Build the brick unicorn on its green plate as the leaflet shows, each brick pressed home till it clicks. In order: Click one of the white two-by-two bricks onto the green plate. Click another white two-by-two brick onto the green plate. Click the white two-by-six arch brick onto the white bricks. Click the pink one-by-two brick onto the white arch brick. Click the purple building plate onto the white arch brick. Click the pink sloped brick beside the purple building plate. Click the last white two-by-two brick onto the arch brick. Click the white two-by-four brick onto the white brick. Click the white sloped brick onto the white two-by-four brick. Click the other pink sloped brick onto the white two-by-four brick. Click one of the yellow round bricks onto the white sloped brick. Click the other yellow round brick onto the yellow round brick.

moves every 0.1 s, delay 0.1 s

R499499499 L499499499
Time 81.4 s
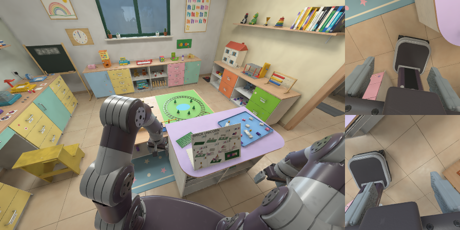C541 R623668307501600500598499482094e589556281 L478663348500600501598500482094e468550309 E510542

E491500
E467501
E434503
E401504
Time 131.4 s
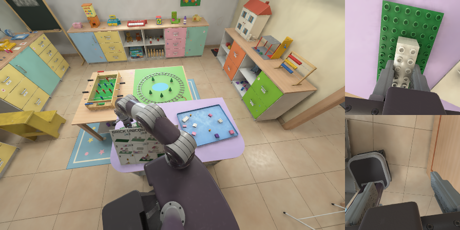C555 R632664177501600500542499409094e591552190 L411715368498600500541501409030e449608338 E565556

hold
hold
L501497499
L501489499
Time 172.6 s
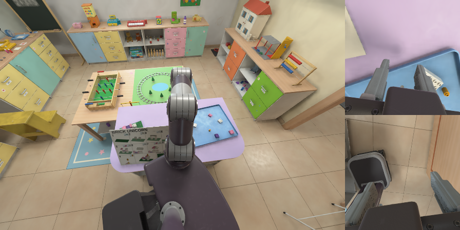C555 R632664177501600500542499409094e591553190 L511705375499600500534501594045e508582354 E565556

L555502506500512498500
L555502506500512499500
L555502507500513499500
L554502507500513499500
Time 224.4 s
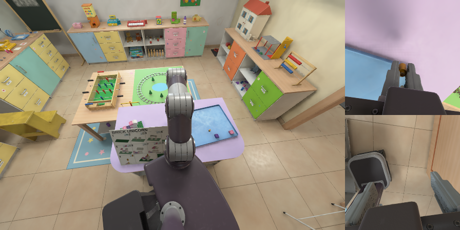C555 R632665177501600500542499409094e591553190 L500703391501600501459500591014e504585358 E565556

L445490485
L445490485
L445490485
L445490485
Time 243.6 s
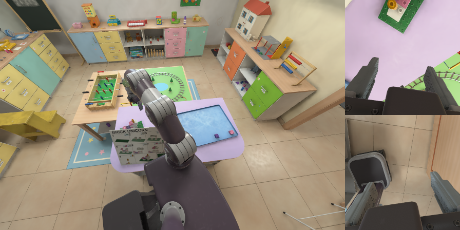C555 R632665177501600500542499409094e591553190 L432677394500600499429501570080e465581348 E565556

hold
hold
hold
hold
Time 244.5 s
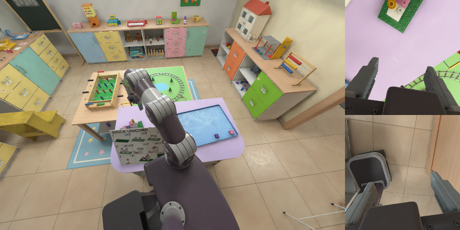C555 R632665177501600500542499409094e591553190 L432677394500600500429500571080e466581348 E565556

done
